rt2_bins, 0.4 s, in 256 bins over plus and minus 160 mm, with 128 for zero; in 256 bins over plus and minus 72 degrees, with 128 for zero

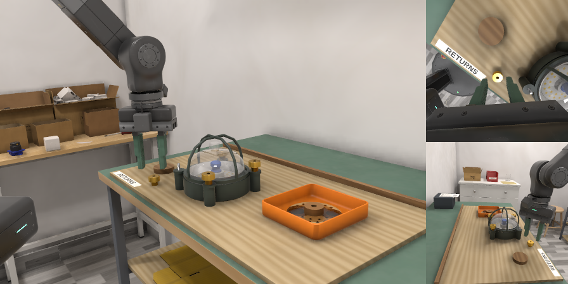R 412 178 59, 0 0 -100, 100 -7 0, 36. Camera 616 -608 298, -9 97 -24, 100 8 -5

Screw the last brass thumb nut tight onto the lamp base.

0 129 128 116 128 128 128 171
